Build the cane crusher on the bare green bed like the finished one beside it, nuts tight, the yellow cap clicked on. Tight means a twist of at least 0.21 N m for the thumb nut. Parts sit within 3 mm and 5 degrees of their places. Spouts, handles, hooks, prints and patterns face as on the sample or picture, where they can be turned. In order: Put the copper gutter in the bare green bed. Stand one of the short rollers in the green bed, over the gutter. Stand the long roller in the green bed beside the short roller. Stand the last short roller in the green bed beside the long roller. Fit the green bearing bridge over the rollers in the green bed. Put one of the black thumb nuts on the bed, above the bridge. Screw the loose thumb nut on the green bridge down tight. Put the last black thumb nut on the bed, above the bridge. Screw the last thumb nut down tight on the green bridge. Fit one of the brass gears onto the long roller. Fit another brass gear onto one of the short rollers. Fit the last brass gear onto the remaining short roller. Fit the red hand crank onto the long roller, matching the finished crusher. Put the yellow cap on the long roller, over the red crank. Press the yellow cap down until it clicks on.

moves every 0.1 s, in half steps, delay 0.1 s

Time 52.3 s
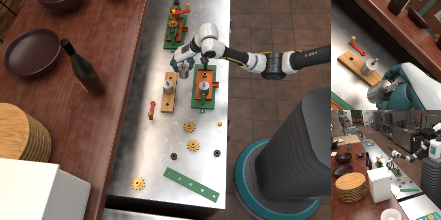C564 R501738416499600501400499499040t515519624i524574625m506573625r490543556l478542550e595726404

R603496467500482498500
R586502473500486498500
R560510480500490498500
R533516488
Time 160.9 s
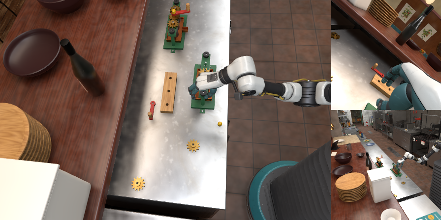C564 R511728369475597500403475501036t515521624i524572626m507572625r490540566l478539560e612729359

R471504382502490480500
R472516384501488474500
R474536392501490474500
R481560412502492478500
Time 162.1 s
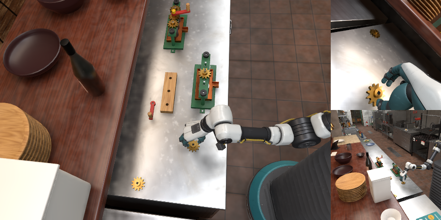C564 R502757334500600499400500490036t515521624i524572626m507572625r490540566l478539560e603727329

hold
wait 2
R502500500502500500500
R502508500
R502518498
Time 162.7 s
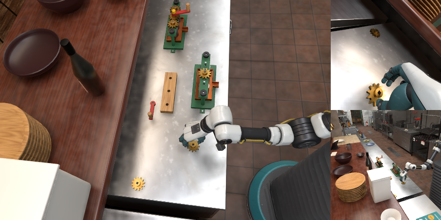C564 R502758335500600500400500490036t515521624i524572626m507572625r490540566l478539560e603727329

R502524498
R502522498
R502516500
R502506500
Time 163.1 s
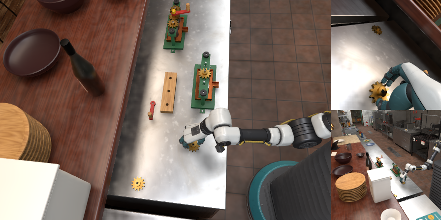C564 R502762335500600500400500490036t515521624i524572626m507572625r490540566l478539560e604728329

hold
hold
Rt500505500i500494500m500495500
hold
Rt500505500i500494500m500495500
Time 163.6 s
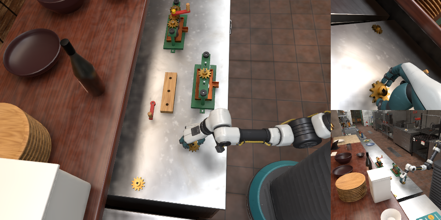C564 R502763335500600500400500490031t515523624i524569626m507570625r490540566l478539560e604728329

Rt500505500i500494500m500495500
Ri500494500m500495500
Rt499504500i500494500m500495500
Rt499500500i500499500m500495500
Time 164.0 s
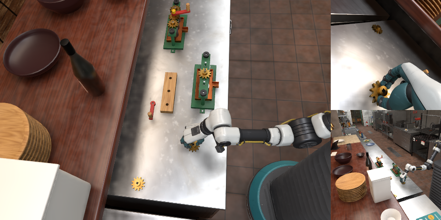C564 R502763335500600500400500490020t516528625i524563626m506564625r490540566l478539560e604728329

Ri500499499m500495500
Rt500505499i499495499m500498499
Rt501515496i499491497m499496497r500500498l501500498
Rt502520494i499489497m499494496r500500497
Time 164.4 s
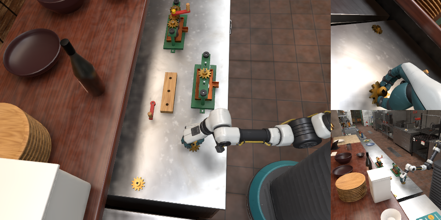C564 R502763335500600500400500490019t515528625i524561626m507561626r490540566l478539559e604728329

Rl501500497
Rm500493498r500500497
Ri497490497r500500497l501500497
Rm500493497r500500497
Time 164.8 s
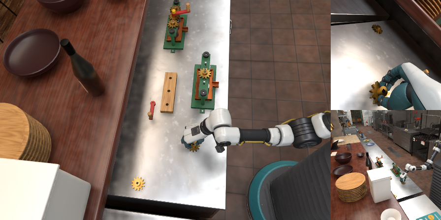C564 R502763335500600500400500490016t514530624i525560626m506560625r490540562l479539556e604728329

hold
Rt503517495m500494497r500500497l500500498
hold
R502488498
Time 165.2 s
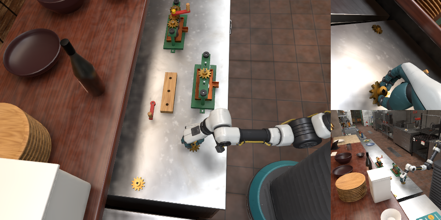C564 R502763335500600500400500490016t515529624i524561626m506560625r491540559l479539554e604728329

R502474498r499501498l500501499
R502450498
R502428498
R502406498t503518494i498489496r500501499l500501499
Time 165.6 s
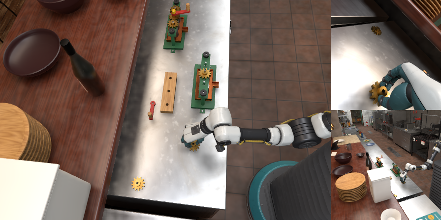C564 R502757335500600500400500490016t515529624i524561626m506560625r490541557l479540552e602727329

R502390498t503521493i498488495m500493497
R502380504t503523492i498487495m500492496r500502499l500501499
R505380512t503523492i497486495m500491496
R510388533
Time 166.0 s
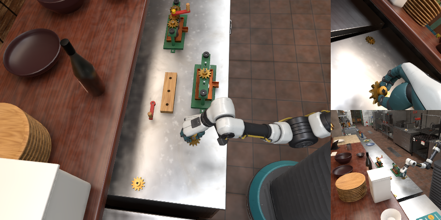C564 R502737335500600500400500490016t515530624i525561626m506560625r490542556l478541551e596721329

R514398555m499491496
R519422580
R522442596
R525464606
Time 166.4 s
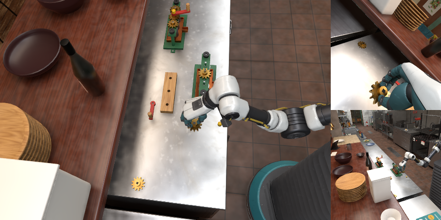C564 R505719348500600500400500490016t515530624i524561626m506560625r490543556l478542551e592716342

R526478610
R526488612502502500500
R526492612
R528494612
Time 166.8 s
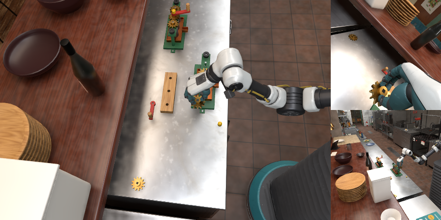C564 R510716370500600501400500491016t514530624i524561626m506560625r490543556l478542551e597714363

R528496612
R526496612
R526500612
R526500612
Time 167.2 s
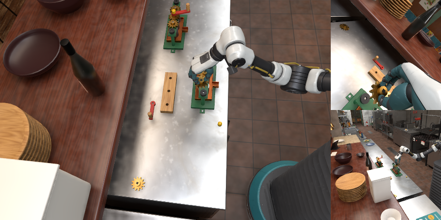C564 R514716393500600501400500491016t514530624i524561626m506560625r490543556l478542551e605708383

R528502610
R526508608502502500500
R525518600
R518536575
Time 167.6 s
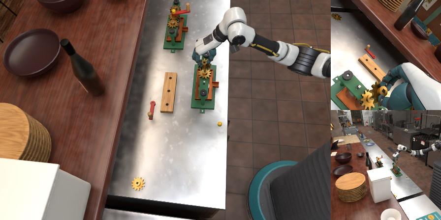C564 R519718415501600501400501492016t514530624i524561626m506560625r490543556l478542551e612701394

R513548545
R508546517
R504530504
hold
